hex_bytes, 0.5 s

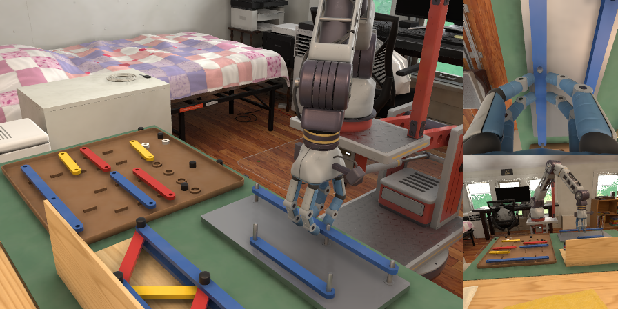R 151 459 718, 0 100 -1, -78 0 -62, 15, tips 18 -16 146, 18 15 147, -18 15 146, -18 -16 146. Base. Camera 508, 0 42 91, 100 -1 0

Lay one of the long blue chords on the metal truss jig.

8008028AB800800800FF7800800800800800800800800800800800800800800800
